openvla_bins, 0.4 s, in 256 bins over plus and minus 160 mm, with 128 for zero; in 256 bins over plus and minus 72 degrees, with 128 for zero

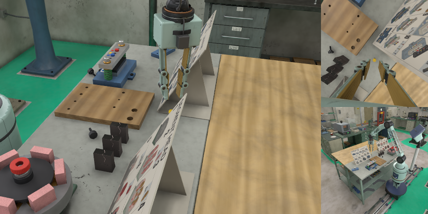R 39 -54 1022, -4 82 57, 96 -14 26, 36. Base. Camera 1515, 2 -83 -56

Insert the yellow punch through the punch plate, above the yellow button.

127 148 142 128 128 128 52 128 128 128
